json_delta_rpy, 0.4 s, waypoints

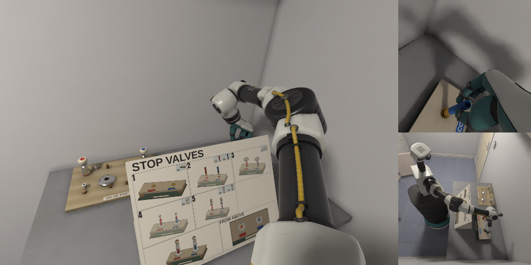R 331 -757 985, 0 0 -100, -51 -86 0, 8, tips 15 34 124, 24 56 126, 6 56 126, -10 42 56, -22 42 51. Base. Head -55 26. Camera 89 -82 1406, 48 -73 -48, -81 -58 7

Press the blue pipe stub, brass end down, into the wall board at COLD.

{"arm": {"position": {"x": -0.3, "y": -0.4, "z": -2.8}, "rotation": {"roll": -0.8, "pitch": 1.3, "yaw": 0.0}, "grip": 0.00, "thumb": {"thumb_x": 0.8, "thumb_y": 10.1, "thumb_z": -2.9}, "index": {"index_x": -1.4, "index_y": -5.2, "index_z": -2.0}, "middle": {"middle_x": 0.5, "middle_y": -4.9, "middle_z": -2.6}, "ring": {"ring_x": -0.2, "ring_y": -0.1, "ring_z": -0.2}, "little": {"little_x": 0.4, "little_y": 0.0, "little_z": 0.0}}, "base": {"forward": -0.1, "left": -0.1, "turn_left": 0.0}}
